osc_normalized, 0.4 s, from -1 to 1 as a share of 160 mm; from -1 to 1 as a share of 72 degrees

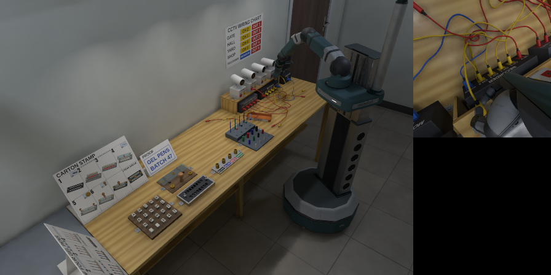R 26 -704 133, -44 -70 -56, 59 25 -77, 2, tips 19 34 107, 18 57 108, 7 45 62. Base. Camera 1322 1300 1243, -25 -77 -59, -94 35 -6

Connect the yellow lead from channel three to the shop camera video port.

[0.011, -0.016, 0.007, 0.000, 0.000, 0.000, 0.99, -0.002, 0.022, -0.015, 0.008, -0.027, -0.014, 0.000, 0.000, 0.010, 0.000, 0.000, 0.000]
